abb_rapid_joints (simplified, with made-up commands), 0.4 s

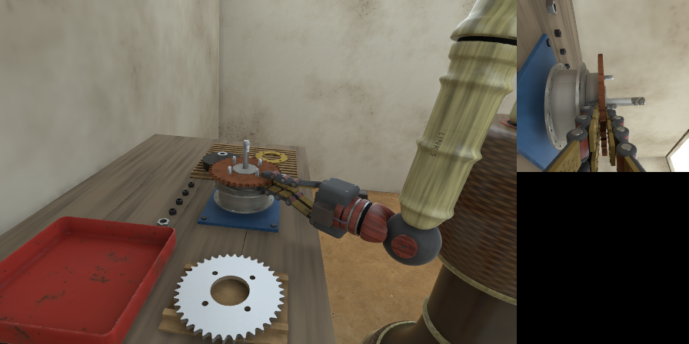R joints -47 34 74 64 -109 88 82, 581 201 95, 91 -41 0, -1 0 100, 7. Torso joints 290. Camera 465 744 356, 23 -89 -40, -96 -28 6
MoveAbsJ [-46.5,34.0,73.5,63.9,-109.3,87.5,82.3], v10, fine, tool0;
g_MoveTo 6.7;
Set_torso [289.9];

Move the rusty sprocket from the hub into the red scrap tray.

MoveAbsJ [-46.6,34.9,73.6,63.0,-109.6,89.8,82.5], v10, fine, tool0;
g_MoveTo 0.0;
